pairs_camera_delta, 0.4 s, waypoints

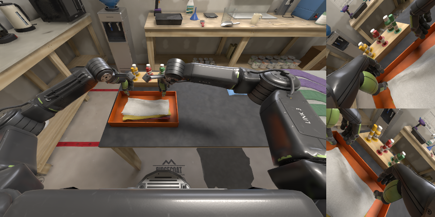R -4 -91 597, -1 62 79, -27 -76 59, 25, tips 15 27 124, 21 67 126, 4 67 126, -12 67 122, -28 69 110. L -187 -98 603, 1 61 79, -19 78 -59, 24, tips 15 -27 124, 21 -66 125, 4 -67 126, -13 -68 121, -27 -69 109. Base. Head 0 52. Camera 495, 0 -61 -79

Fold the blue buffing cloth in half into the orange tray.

R: position x=+0 y=-42 z=-75 rotation rx=+0.8 ry=+0.0 rz=-0.1 grip=-1 thumb thumb_x=+0 thumb_y=+0 thumb_z=+0 index index_x=+0 index_y=+0 index_z=+0 middle middle_x=+0 middle_y=+0 middle_z=+0 ring ring_x=+0 ring_y=+0 ring_z=+0 little little_x=+0 little_y=+0 little_z=+0 | L: position x=+1 y=-42 z=-75 rotation rx=+0.4 ry=+0.0 rz=+0.0 grip=+1 thumb thumb_x=+0 thumb_y=+0 thumb_z=+1 index index_x=+0 index_y=+0 index_z=+0 middle middle_x=+0 middle_y=+1 middle_z=+0 ring ring_x=+0 ring_y=+1 ring_z=+0 little little_x=+0 little_y=+0 little_z=+0 | base forward=+0 left=+0 turn_left=+0.0 | head pan=+0.1 tilt=+0.0
